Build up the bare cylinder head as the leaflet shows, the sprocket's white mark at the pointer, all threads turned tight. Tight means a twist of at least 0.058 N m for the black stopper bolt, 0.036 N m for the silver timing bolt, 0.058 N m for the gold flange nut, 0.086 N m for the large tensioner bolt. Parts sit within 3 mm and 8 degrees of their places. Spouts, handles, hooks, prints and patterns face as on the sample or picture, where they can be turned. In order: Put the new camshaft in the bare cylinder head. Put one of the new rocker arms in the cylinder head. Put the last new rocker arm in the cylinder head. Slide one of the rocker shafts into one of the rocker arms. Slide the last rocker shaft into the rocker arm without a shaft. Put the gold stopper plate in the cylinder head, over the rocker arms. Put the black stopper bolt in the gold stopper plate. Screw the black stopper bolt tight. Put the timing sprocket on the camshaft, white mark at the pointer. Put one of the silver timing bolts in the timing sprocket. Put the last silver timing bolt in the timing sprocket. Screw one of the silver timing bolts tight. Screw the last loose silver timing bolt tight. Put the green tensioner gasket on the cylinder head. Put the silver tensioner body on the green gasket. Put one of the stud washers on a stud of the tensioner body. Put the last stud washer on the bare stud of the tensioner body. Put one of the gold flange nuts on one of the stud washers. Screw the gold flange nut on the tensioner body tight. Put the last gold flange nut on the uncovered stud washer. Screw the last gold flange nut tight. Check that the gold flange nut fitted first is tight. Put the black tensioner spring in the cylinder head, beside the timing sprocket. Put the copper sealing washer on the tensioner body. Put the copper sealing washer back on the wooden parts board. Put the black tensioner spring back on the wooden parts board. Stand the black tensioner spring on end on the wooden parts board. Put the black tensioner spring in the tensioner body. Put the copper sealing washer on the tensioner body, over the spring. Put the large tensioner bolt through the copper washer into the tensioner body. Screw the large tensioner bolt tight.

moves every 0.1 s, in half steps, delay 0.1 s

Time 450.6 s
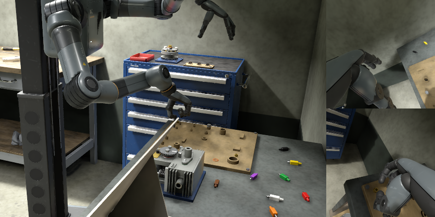C519 R524633591500600500593500538007t518529607i525563609m506543575r487541567e444585511 L555548595500600500400500509096t517513622i529394623m506393625r482393621e502529680

R500510500
R499520502498504499500
R499526502
R500522500500502500500
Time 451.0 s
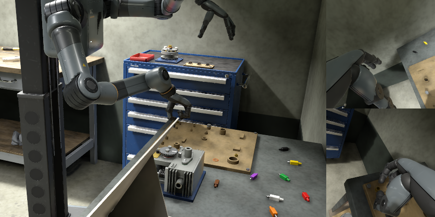C519 R524636591500600500593500536007t518529607i525563609m506543575r487541567e443586512 L555548595500600500400500509096t517513622i529394623m506393625r482393621e502529680

R500512500
hold
hold
Rt500503501i500498501
Rt500505500i500496500
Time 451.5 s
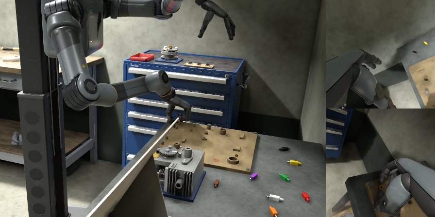C519 R524639591500600500594500535007t518529607i525563609m506543575r487541567e442587513 L555548595500600500400500509096t517513622i529394623m506393625r482393621e502529680

Ri500495500
Ri500495500
Rt500502500i500495500
Ri500495500
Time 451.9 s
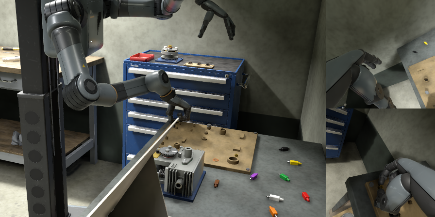C519 R524638591500600500594500535000t518534607i525558609m506543575r487541567e442587513 L555548596500600500400500509096t517513622i529394623m506393625r482393621e502529680

Rt500499499i500499499m500500499
Rt500502498i500498498m500500497r500500498
Rt501505498i500496497r500500497
R500498500m500500497r500500497
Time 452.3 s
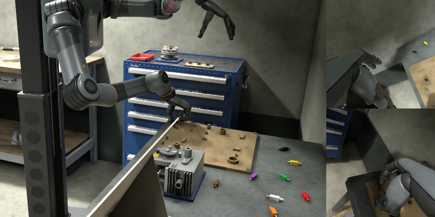C519 R524639591500600500594500535000t517534607i525556608m506544573r487541566e442587513 L555548596500600500400500509096t517513622i529394623m506393625r482393621e502529680

R500494500t501505499i500495498m500500497r500500497
R500486500m500500497r500500497
R500480500t501505498i500494497m500500497r500500497
R500482500t501506498m500500497r500500497
